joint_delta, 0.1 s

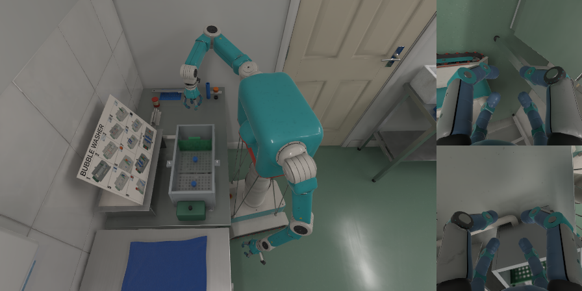R joints 79 87 -72 132 101 -81 -40, 340 -308 994, -1 3 -100, -20 98 3, 43, tips 0 -28 123, 28 0 123, 0 28 123, -28 0 123. L joints -12 24 -33 47 -36 6 -53, 176 371 413, 45 -15 -88, 57 80 16, 40, tips 0 27 123, 26 0 123, 0 -26 123, -26 0 123. Torso joints 442. Base. Camera 394 634 1883, -12 -58 -81, -98 21 -1

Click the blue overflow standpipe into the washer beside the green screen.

R450621499516502530453501t500501500i500500500m500500500r500500500 L500500500499500500500499t500500499i500500500m500500500r500500500 B500500500
